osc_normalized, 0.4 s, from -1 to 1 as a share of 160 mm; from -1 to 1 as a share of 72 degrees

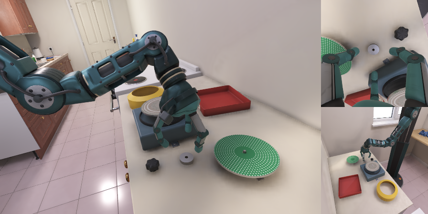R 371 -383 974, 0 0 -100, 37 93 0, 82, tips 0 -50 152, 43 25 153, -42 24 152. Base. Camera 39 -554 1263, 74 51 -45, 50 -85 -15

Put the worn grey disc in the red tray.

[0.124, 0.132, 0.295, -0.003, -0.001, 0.194, -0.83, 0.000, -0.124, 0.001, 0.122, 0.073, 0.003, -0.116, 0.073, 0.002, 0.000, 0.000, 0.000]
